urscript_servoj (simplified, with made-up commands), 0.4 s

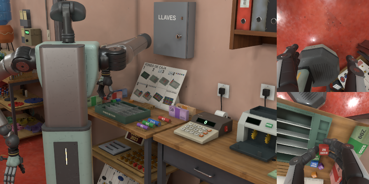R joints 102 32 -111 104 -71 6 103, 515 -141 891, 1 4 -100, 51 86 4, 23, tips 0 -18 144, 23 9 143, 0 22 147, -23 20 146. L joints 33 63 -121 99 -5 -32 -88, 134 371 508, 0 0 -100, 97 -25 0, 126, tips 0 76 145, 23 -74 147, 0 -74 147, -23 -74 147. Torso joints 710. Base. Camera -1659 -319 1518, 96 -2 -26, -2 -100 0
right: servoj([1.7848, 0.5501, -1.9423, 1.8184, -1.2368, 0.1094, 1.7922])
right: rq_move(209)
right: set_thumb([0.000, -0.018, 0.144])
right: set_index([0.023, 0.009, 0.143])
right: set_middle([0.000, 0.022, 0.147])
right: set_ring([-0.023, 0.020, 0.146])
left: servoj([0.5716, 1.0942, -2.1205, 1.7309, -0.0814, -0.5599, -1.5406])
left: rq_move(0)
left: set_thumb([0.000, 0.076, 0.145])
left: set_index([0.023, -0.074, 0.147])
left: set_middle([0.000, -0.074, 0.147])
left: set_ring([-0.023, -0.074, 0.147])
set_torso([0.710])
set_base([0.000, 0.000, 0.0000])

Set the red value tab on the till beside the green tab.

right: servoj([1.7932, 0.5848, -1.9937, 1.8418, -1.1959, 0.0885, 1.9772])
right: rq_move(239)
right: set_thumb([0.000, -0.005, 0.139])
right: set_index([0.023, 0.010, 0.144])
right: set_middle([0.000, 0.008, 0.143])
right: set_ring([-0.023, 0.009, 0.143])
left: servoj([0.5709, 1.0926, -2.1204, 1.7287, -0.0815, -0.5594, -1.5399])
set_base([0.000, 0.000, 0.0003])
